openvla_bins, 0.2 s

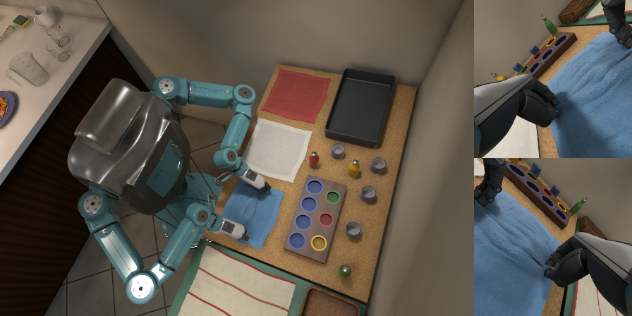R 11 289 1185, 21 43 88, 89 28 -35, 3, tips 14 36 122, 20 53 125, 5 55 123. L 87 127 1247, 21 44 88, -89 -28 35, 3, tips 17 -43 121, 22 -60 124, 5 -60 123. Base. Camera 1984, -21 -43 -88

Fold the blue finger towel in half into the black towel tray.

128 128 128 128 128 128 0 128 130 127 128 126 128 128 127 128 128 128 128 128 128 128 0 128 127 127 127 130 128 128 129 127 128 128 128
